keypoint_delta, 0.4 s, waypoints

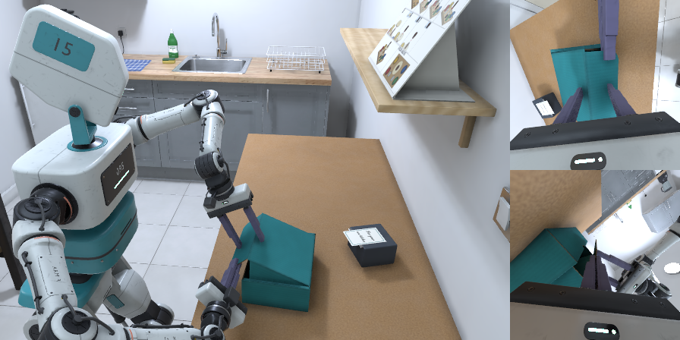R -51 759 880, 20 0 98, -67 -73 13, 2. L -13 731 954, 41 91 -4, -91 41 9, 60. Base. Camera 1673, 0 47 88, 100 0 0

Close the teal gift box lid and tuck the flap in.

R500500500497497500503504499 L529482498416510508498521500 B500500500
